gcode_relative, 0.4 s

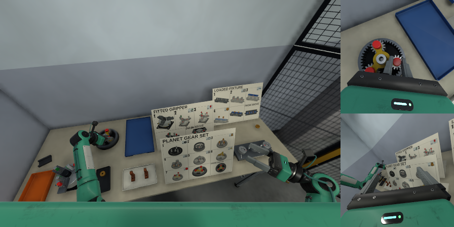R 364 -341 330, 61 79 -10, 69 -58 -43, 110. L 592 431 67, 52 -27 -81, -46 -89 -1, 23. Base. Camera 131 0 834, 67 0 -75, 0 -100 0

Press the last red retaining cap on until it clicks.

T2 G91 G1 X0.0 Y-0.3 Z-6.7 A0.0 B0.0 C0.0 S0.0
